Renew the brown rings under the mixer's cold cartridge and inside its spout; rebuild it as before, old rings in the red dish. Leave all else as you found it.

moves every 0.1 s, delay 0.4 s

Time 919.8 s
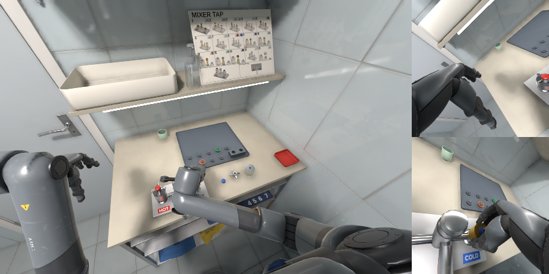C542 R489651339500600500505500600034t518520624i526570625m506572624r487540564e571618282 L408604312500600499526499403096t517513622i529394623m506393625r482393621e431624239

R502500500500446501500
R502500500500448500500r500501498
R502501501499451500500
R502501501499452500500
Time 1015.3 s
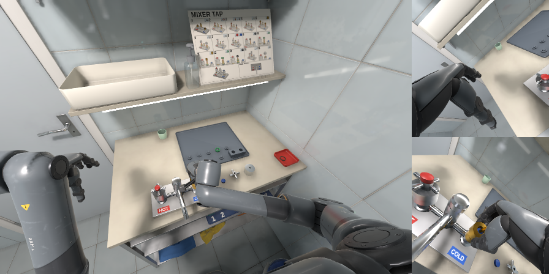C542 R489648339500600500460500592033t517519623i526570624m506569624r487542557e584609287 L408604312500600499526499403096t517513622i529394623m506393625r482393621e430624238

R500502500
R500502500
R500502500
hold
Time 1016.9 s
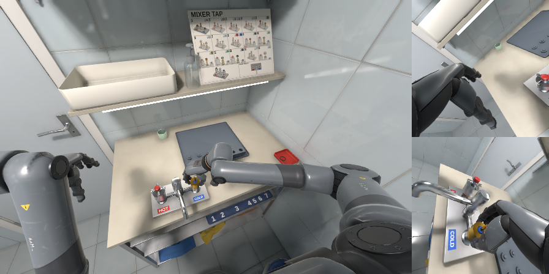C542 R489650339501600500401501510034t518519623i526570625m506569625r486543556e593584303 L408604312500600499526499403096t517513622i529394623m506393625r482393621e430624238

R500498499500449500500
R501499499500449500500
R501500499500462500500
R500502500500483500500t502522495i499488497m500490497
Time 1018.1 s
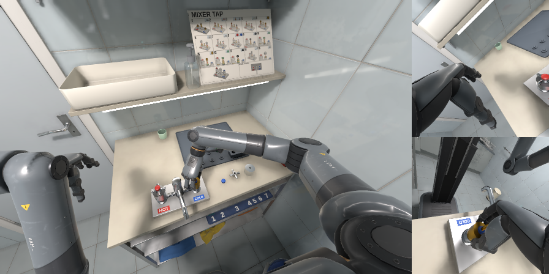C542 R490651338501600500439501421035t517518623i526570624m506569625r486543556e574581316 L409604312500600499526499403096t517513622i529394623m506393625r482393621e431624238

R501501500500546500500
R500501499500546500500e519518476
R500501499500546501500
R500500499501548501500
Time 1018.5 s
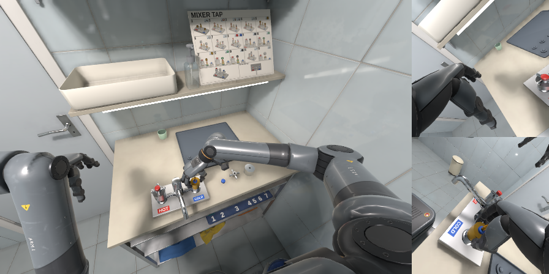C542 R489651339501600500402501482035t516519623i526570624m506570625r486543556e589581308 L408604312500600499526499403096t517513622i529394623m506393625r482393621e431624238

R499500500501550500500
R499500500500551500500
R500500500500551500500
R499500501500551500500
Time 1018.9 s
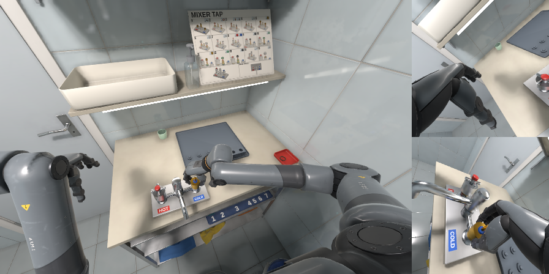C542 R489651339500600500413501549035t516519623i526570624m506570625r486543556e594592297 L408604312500600499526499403096t517513622i529394623m506393625r482393621e430624238

R499500501501551500500
R499499501501551499500
R499499501500550499500e447521492
R499499501500550500500
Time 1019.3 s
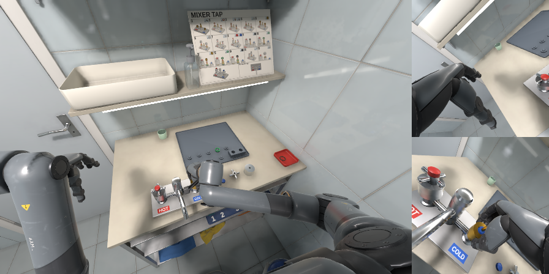C542 R489651339500600499470501595035t516518623i526570624m506569625r486543556e582610287 L408604312500600499526499403096t517513622i529394623m506393625r482393621e430624238

R499499501500544500500t505522495
R499499500500526499500
hold
hold
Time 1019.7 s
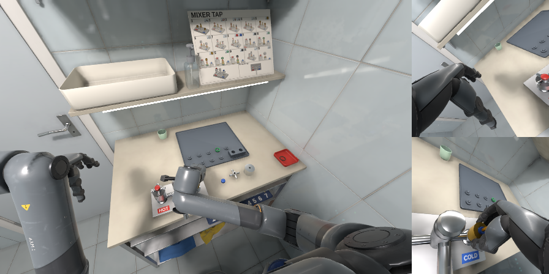C542 R490651339500600500543500590035t516518623i526570624m506569625r486543556e560620282 L408604312500600499526499403096t517513622i529394623m506393625r482393621e430624238

R498498500t504520496i499490498m500491497
R498498500500499501500t501509499i500495499m500496499
R498498500500498501500t499500500i500500499m500501500
R498498500500498501500t500499500i500501500m500501500
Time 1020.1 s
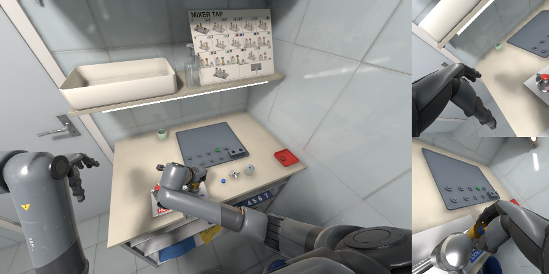C542 R490651339501600500563500578035t517518623i526570624m506569625r486543556e553621281 L408604312500600499526499403096t517513622i529394623m506393625r482393621e430624238

R498498500500496500500t500499500i500501500m500502500
R499499499500490500500t500498500i500502500m500502500e512497505
R499500499500472500500t500496500i500503500m500503500
R500500500501455500500t500495500i501508500m500509499r500498504
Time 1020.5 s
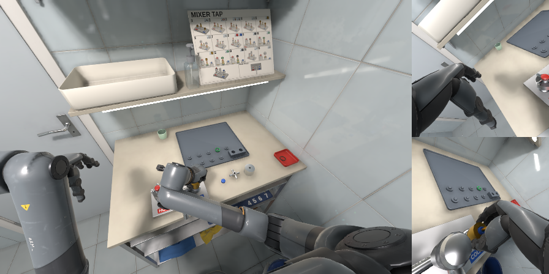C542 R490651339500600500561500579038t516516624i526572624m506571625r486543556e553621281 L408604312500600499526499403096t517513622i529394623m506393625r482393621e430624238

R501500499500447500500t500498500i501507500m500509499r500499505e558481509
R501500499500445501500i500504500m500505499r500500506
R500499499500445501500t500501500r500499506
R500499499500445501500m500499500e545463517
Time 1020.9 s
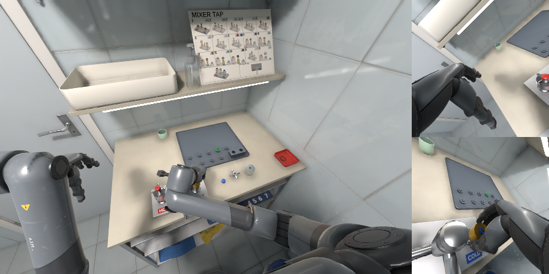C542 R489651339501600500526500597046t517513624i526576625m506576625r486543557e566618283 L409604312500600499526499403096t517513622i529394623m506393625r482393621e431624238

R500499499500445501500r500498504 L499500500
R501500500500446501500
R501499501499449501500r500500501
R501499501499453500500
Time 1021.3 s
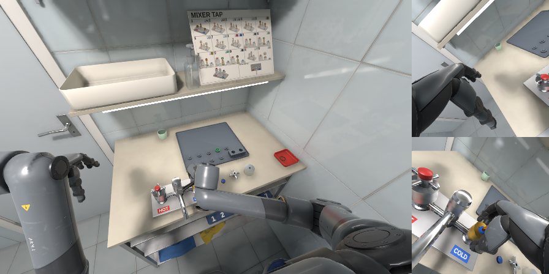C542 R489651338501600500446500584051t517513624i527580624m506581624r487541564e588605289 L408604312500600499526499403096t517513622i529394623m506393625r482393621e430624238

R501499501500454500500
R500499501500455500500
R500499502499454500500
R500499500499449500500
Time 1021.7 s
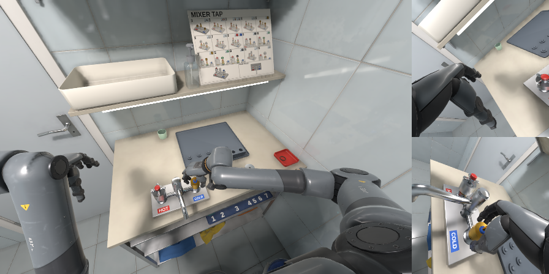C542 R490651338501600500403501522051t517513624i527580624m506581624r487540566e594585302 L408603312500600499526499403096t517513622i529394623m506393625r482393621e430624238

R499497500499445501500
R497498499498444500500
R498498500499452500500
R499498499499472500500
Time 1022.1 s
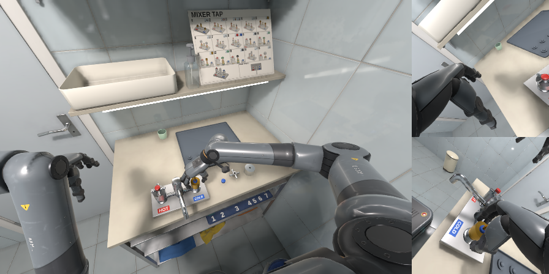C542 R491651339501600502411502454050t517513624i527580624m506579624r487540566e585578312 L408604312500600499526499403096t517513622i529394623m506393625r482393621e430624238

hold
R501500500500499499500
hold
Rt500504500i500496500m500497500
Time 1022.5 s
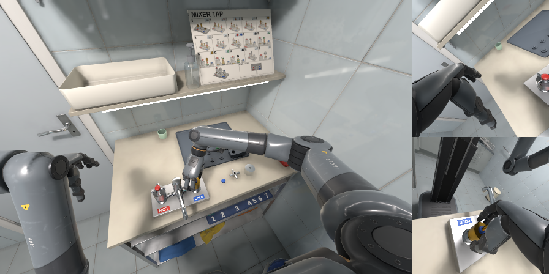C542 R490650339499600500458499409051t517513624i527580624m506580624r487540566e570579318 L409604312500600499526499403096t517513622i529394623m506393625r482393621e431624238

Rt500505500i500495500m500496500
Rt500505500i500495500m500496500
R500500500500501500500t500504500i500495500m500496500
R501500500500502500500t500504500i500495500m500496500
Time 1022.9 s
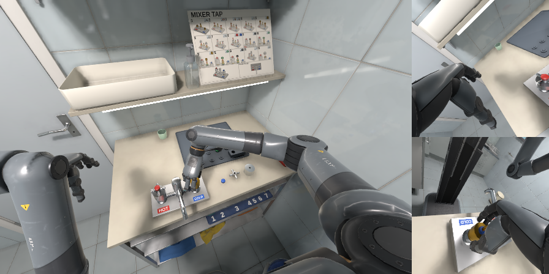C542 R490651339500600500459500409049t517514624i526579625m506580624r487540566e568579318 L408604312500600499526499403096t517513622i529394623m506393625r482393621e430624238

R501500499500502500500t500504500i500496500m500496500
R500500499500503500500t500499500i500501500m500496500
R500500500500505500500t501507499i500497500m500498500
R500500500500512500500t502516497i499493499m500495499r500500497
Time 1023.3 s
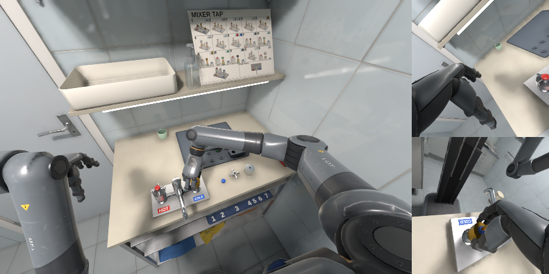C542 R490651339500600500458500409038t516519624i526573625m506574624r487540566e568580318 L408604312500600499526499403096t517513622i529394623m506393625r482393621e430624238

R500500500500530500500t503522495i499490498m500492497e527497492
R500500499500547500500r500500497
R500500499500553500500t502522495i499488497m500490497r500500497
R500500499500552500500t502524494i499487497m500489497r500500497
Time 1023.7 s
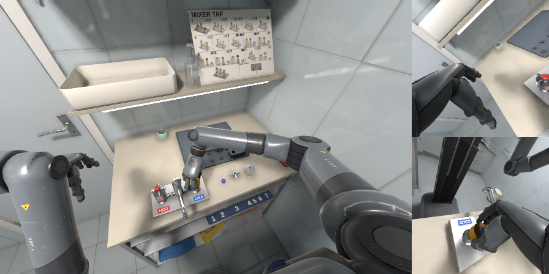C542 R490651339500600500449500414036t516520624i526572625m506573625r487540566e571580317 L408604312500600499526499403096t517513622i529394623m506393625r482393621e431624238

R500500499501549500500t503524494r500500497e531508476
R499501500501547500500r500500497e524520473
R499500500500546501500
R499500500500547501500r500501498e507537469
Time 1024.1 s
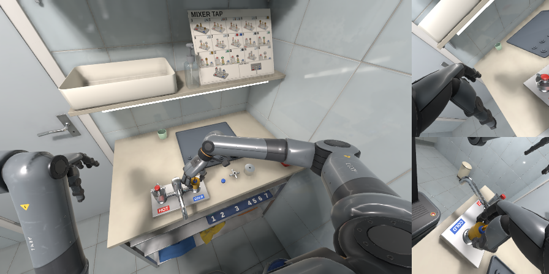C542 R490651339501600500404501471034t516521623i526572625m506573624r487540561e588578311 L408603312500600499526499403096t517513622i529394623m506393625r482393621e430624239

R499500501501549500500
R499500501501552500500
R500500501501555500500t504524494i499487497r500501499
R500500502501556499500
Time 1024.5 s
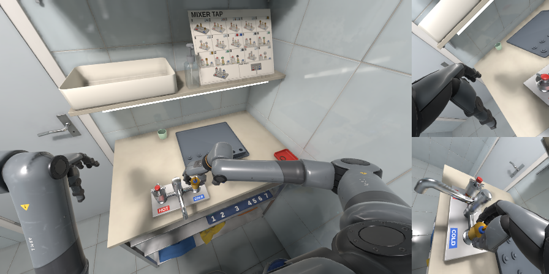C542 R489651338500600499408501540034t515521623i526571625m506572624r487541558e594589298 L408604312500600499526499403096t517513622i529394623m506393625r482393621e430624238

R500500502500556499500e452536486
R500500502500556499500
R500500502500555499500
R500499502500555499500
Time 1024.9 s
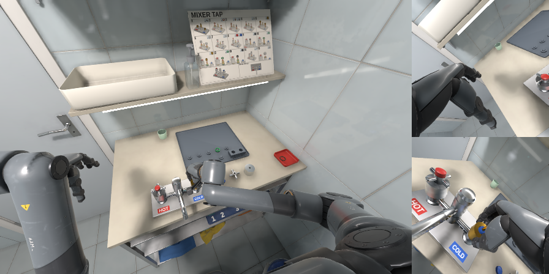C542 R489651338499600499465500594034t516521624i526571625m506572624r487542557e584609287 L408604312500600499526499403096t517513622i529394623m506393625r482393621e430624238

R500499501500545498500e449509495
R500499500500524498500
hold
hold
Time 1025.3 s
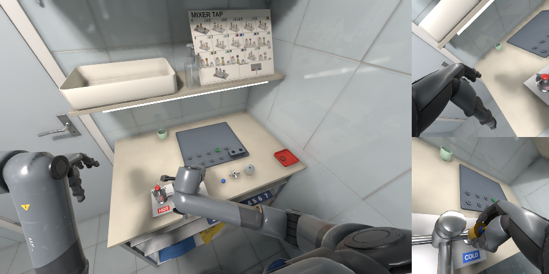C542 R489651339499600500545501589034t516521624i526571625m506572624r487542557e560620282 L408604312500600499526499403096t517513622i529394623m506393625r482393621e430624239

hold
Rt502514497i499493498m500494498
R500499500500499500500t500501500i500499500m500499500
R500499500500498500500t500499500i500501500m500501500
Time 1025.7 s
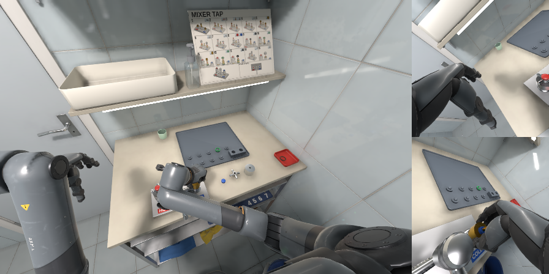C542 R489651339500600500563500578034t516521624i526571625m506572624r487542557e553621281 L408604312500600499526499403096t517513622i529394623m506393625r482393621e430624238

R500499500500498500500t500499500i500501500m500502500
R500500500500496500500t500499500i500502500m500502500
R500500500500490500500t500498500i500503500m500502500
R501500500500473500500t500493500i501507500m500507500r500499503
R501500499500455500500t500495500m500506500r500499505e551488508
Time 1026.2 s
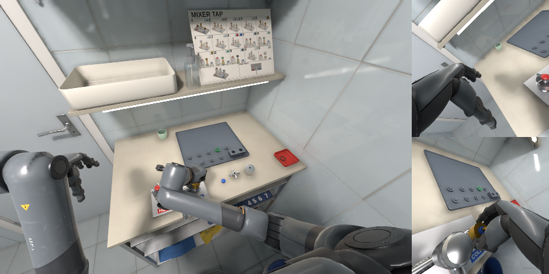C542 R489651339500600500561500579038t516518624i526573625m506574625r487542557e553621281 L408604312500600499526499403096t517513622i529394623m506393625r482393621e430624238

R501501498500446500500t501497500m500503500r500499505
R501500499500445500500r500499506
R500500499500445500500r500499505e552468513
R500500499500445501500t500501500
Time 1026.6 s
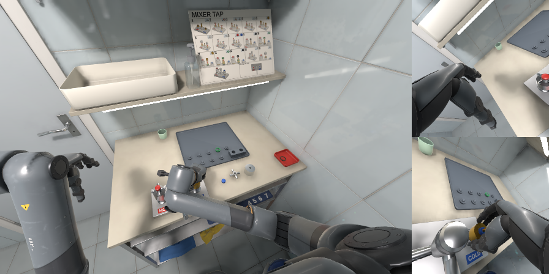C542 R490651339500600500526500597049t516513624i526579625m506580625r487541560e566618283 L408604312500600499526499403096t517513622i529394623m506393625r482393621e431624238

R500499499499445501500
R501499499499445501500
R501499500500448501500
R501500501500452501500
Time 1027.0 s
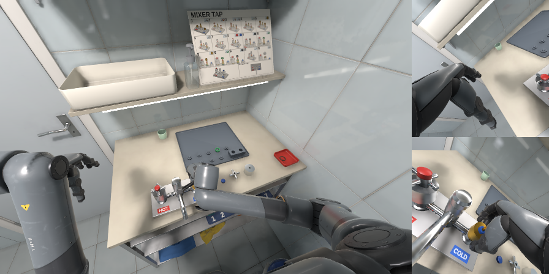C542 R489651339501600500446500584050t517513624i527580625m506580625r487540566e588605289 L408604312500600499526499403096t517513622i529394623m506393625r482393621e431624238

R501499501499454500500
R501499501499455500500
R500499501499454501500
R499498500499449501500
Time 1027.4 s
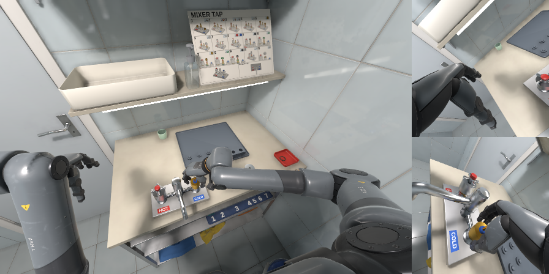C542 R489651338501600501403501522050t517514624i527580625m506580625r487540566e594586301 L408604312500600499526499403096t517513622i529394623m506393625r482393621e430624238

R499497500499445501500
R498498498499444500500m500502500
R498498500500451500500m500501500
R499499500500472500500
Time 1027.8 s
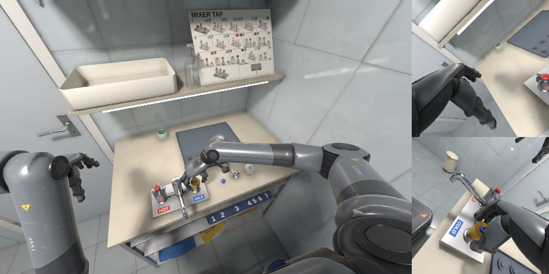C542 R490651339501600501411501454049t517514624i527580625m506578625r487540566e584579312 L408604312500600499526499403096t517513622i529394623m506393625r482393621e430624238

R500499499499491499500
hold
hold
hold
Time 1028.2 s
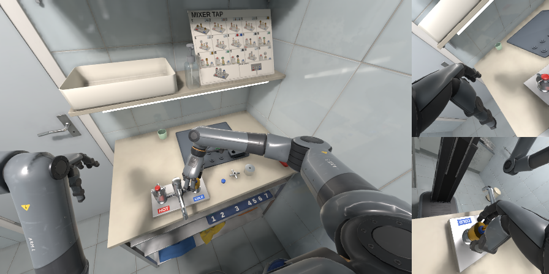C542 R490651339499600500458500409050t517514624i527580625m506580625r487540566e569580318 L409604312500600499526499403096t517513622i529394623m506393625r482393621e431624238

Rt500501500i500499500m500499500
R500500500500501500500t500505500i500495500m500495500
hold
R501500500501502500500t500505500i500495500m500495500
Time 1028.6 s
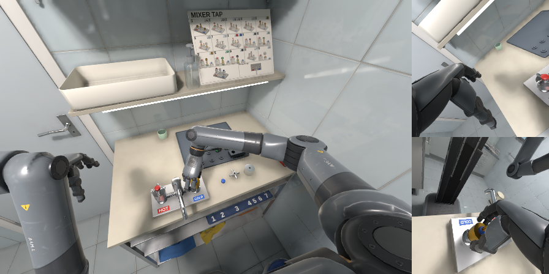C542 R490651339500600500459500409050t517514624i527580625m506580625r487540566e568580318 L408604312500600499526499403096t517513622i529394623m506393625r482393621e430624238

Rt500505500i500495500m500495500
R500500500500503500500i500495500m500495500
R499500500500504500500t500499500i500495500m500500499
R499500500500509500500t501506499i500498500m500498499e508497499
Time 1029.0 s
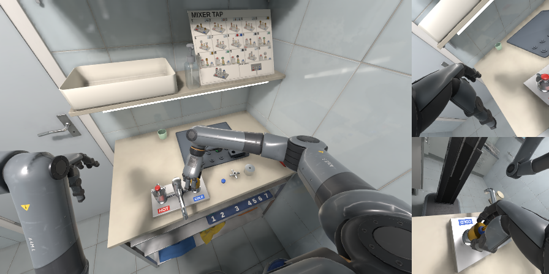C542 R490651339500600500457500409040t517518624i526575625m506575625r487540566e569580318 L408604312500600499526499403096t517513622i529394623m506393625r482393621e430624238

R500500500500527500500t501515497i500495499m500493498r500500498
R500500500500545500500t502523495i499491498m500490498r500500497
R500501499500552500500t501518496i499492498m500492498
R500501499500552500500t502520495i499491497m500491497r500500497
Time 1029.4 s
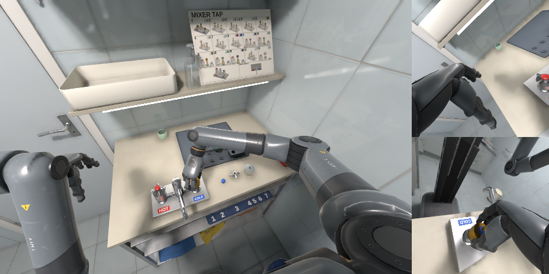C542 R490651339500600500450500413037t516518624i526571625m506573624r487540566e571579318 L408604312500600499526499403096t517513622i529394623m506393625r482393621e431624238

R500501499500550501500t503522494i499489497m500489497r500500497e532504478
R500501500500547501500t503523494r500500497e525516474
R499501500500546500500r500500497
R499500500500547500500
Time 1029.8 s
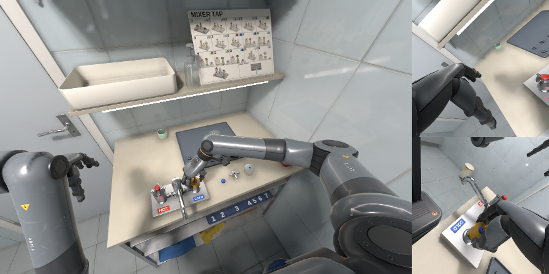C542 R490651339501600500405501468034t516521624i526572625m506573624r487540563e587578311 L408603312500600499526499403096t517513622i529394623m506393625r482393621e430624239

R499500500501549500500r500501498
R499500501501552500500
R499500501501554500500
R500500502500555500500r500501498
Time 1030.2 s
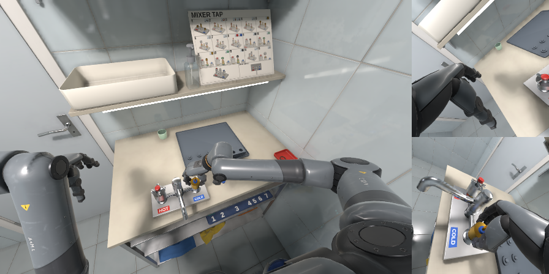C542 R489651338500600499407501537034t516521623i526571624m506573624r487540559e594588299 L408604312500600499526499403096t517513622i529394623m506393625r482393621e430624238

R500500502500556499500
R500500502500556499500
R500500502500555499500e442525490
R501500502500555499500
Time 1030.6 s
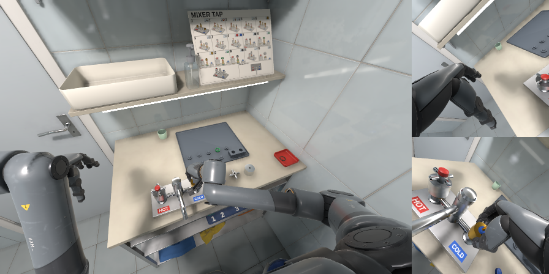C542 R489651338499600499461500592034t516521623i526571624m506573624r487541558e585608287 L408604312500600499526499403096t517513622i529394623m506393625r482393621e430624238

R501499501500549498500
R500499500499528498500
R500499500499509499500
hold
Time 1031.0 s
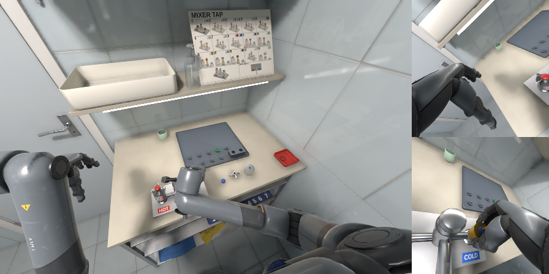C542 R489651339498600500541501591034t516521624i526571624m506572624r487542556e562620282 L408604312500600499526499403096t517513622i529394623m506393625r482393621e431624238

Rt505524494r500501500
R500499500500500499500t503516497i499493499m500493498
Rt500504500i500498500m500498500r500499500
R500499500500499500500t499499500i500501500m500501500r500499500
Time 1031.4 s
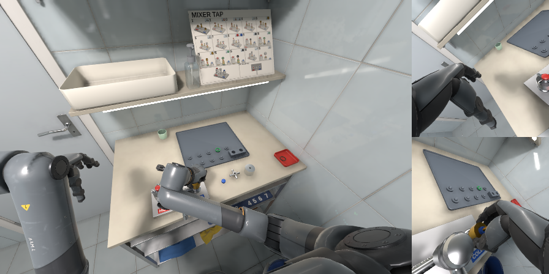C542 R489651339499600500563500578034t516521624i526571624m506572624r487542556e553621280 L408604312500600499526499403096t517513622i529394623m506393625r482393621e430624238

R500500500500498500500t499499500i500501500m500502500
R500500500500497500500t500499500i500502500m500502500
R501500500500495500500t500498500i500503500m500503500
R501500499500488500500t500494500i501507500m500506500r500499503e516498505
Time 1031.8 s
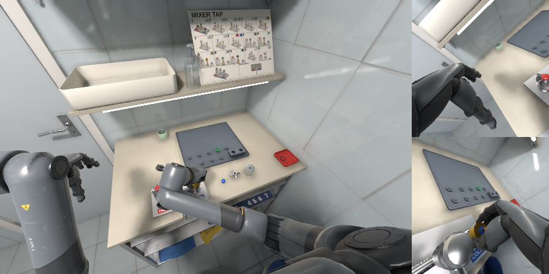C542 R489651339500600500562500578037t516519624i526572625m506573625r487542556e553621281 L408604312500600499526499403096t517513622i529394623m506393625r482393621e431624238

R500501499500469500500t500494499r500499505
R501500500500453500500t501497500r500499505
R501500499500446500500t501500500r500499506e558479510
R501500499500445500500r500500505
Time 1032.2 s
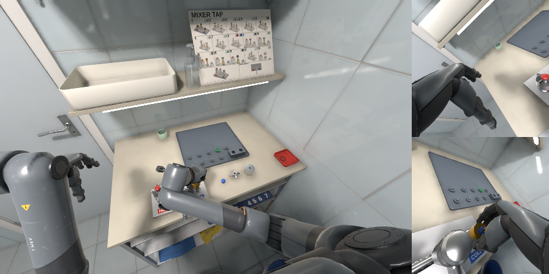C542 R489651339500600500554500584044t516516624i526576625m506577625r487541557e557620282 L408604312500600499526499403096t517513622i529394623m506393625r482393621e431624238

R500500499500445500500r500500504
R500499499500445501500e544460518
R500499499500444501500
R501499499499446501500
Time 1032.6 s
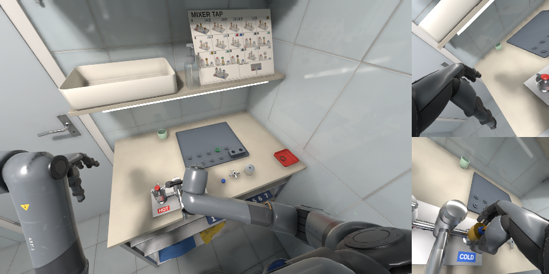C542 R489651339501600500481500598050t517513624i527579625m506580625r487540564e579612286 L408604312500600499526499403096t517513622i529394623m506393625r482393621e430624238

R501499500499450501500
R501499501500453501500
R500499501500454500500
R500499502499454500500
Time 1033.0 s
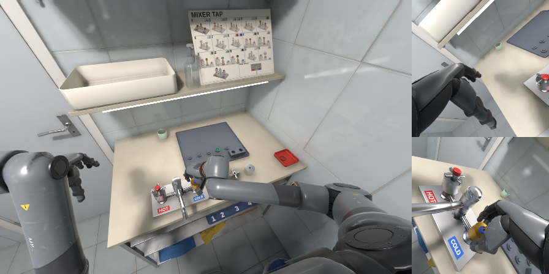C542 R489651338501600500415501552050t517513624i527580625m506580625r487540566e594594296 L408604312500600499526499403096t517513622i529394623m506393625r482393621e430624238

R500499501499452500500
R499498500499448501500
R499498500499446501500
R498498499499445500500
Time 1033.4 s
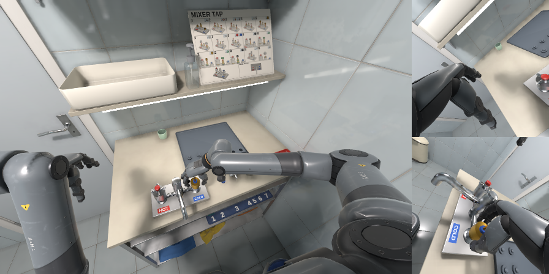C542 R490651339501600501401501485050t517513624i527580625m506580625r487540566e590578309 L408604312500600499526499403096t517513622i529394623m506393625r482393621e430624238

R498498500500455500500
R498498500500476500500
hold
R502500499499499499500
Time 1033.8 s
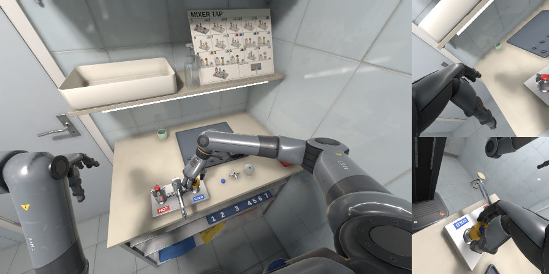C542 R490651339500600501441500419050t517513624i527580625m506580625r487540566e574579317 L408604312500600499526499403096t517513622i529394623m506393625r482393621e430624238

hold
hold
Rt500505500i500495500m500495500
R499500500501501500500
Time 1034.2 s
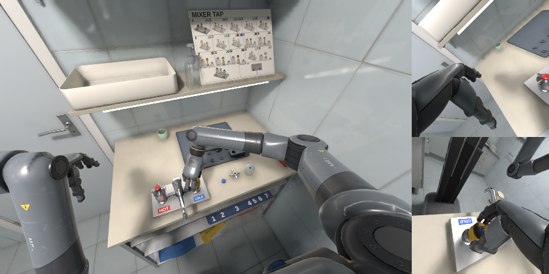C542 R490651339500600500459500409050t517513624i527580625m506580625r487540566e568579319 L408604312500600499526499403096t517513622i529394623m506393625r482393621e430624238

Rt500505500i500495500m500495500
R501500500500502500500t500504500i500495500m500495500
Rt500504500i500495500m500495500
R500500500500503500500t500499500i500498500m500495500
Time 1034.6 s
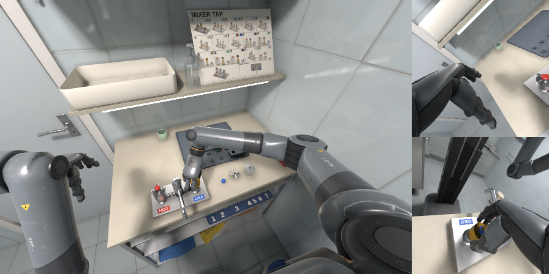C542 R490651339500600500459500409043t517516624i526576625m506577625r487540566e568579318 L408604312500600499526499403096t517513622i529394623m506393625r482393621e431624238

R500500500500505500500t501505499i500498499m500498499
R500500500500509500500t502515497i500494499m500495498r500500498
R500500500500526500500t502524495i499489498m500491497r500500497
R500500499500545500500t502524494m500490496e538497487
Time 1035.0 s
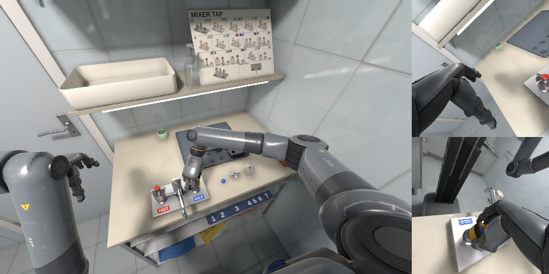C542 R490651339500600500456500410038t516518624i526573625m506572625r487540566e569579318 L408604312500600499526499403096t517513622i529394623m506393625r482393621e431624238

R500500499500552500500t502524494i499487497m500488496r500500497
R500501499500552500500r500500497
R500501499500550500500r500500497e532506477
R500501500500547501500r500500497e526518473
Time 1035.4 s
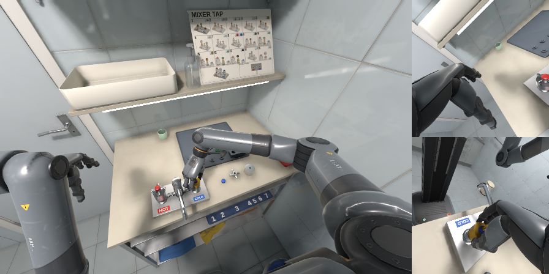C542 R490651339501600500425501434035t516521623i526572625m506572624r487540564e579579315 L408604312500600499526499403096t517513622i529394623m506393625r482393621e431624238

R499501500500546501500
R499500500500547500500r500501497
R499500500501549500500
R499500501501552500500
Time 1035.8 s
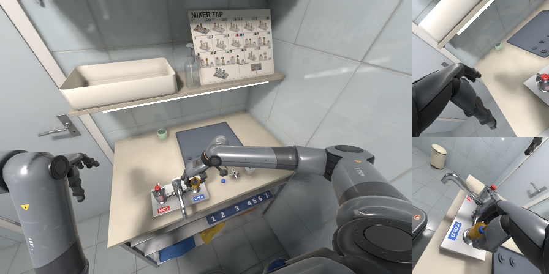C542 R490651339501600500400501503034t516521623i526572625m506572624r487540560e593582305 L408604312500600499526499403096t517513622i529394623m506393625r482393621e431624238

R500500501501554500500t504523494i499487497r500501499
R500500501501555499500
R500500502500556499500
R500500502500556499500
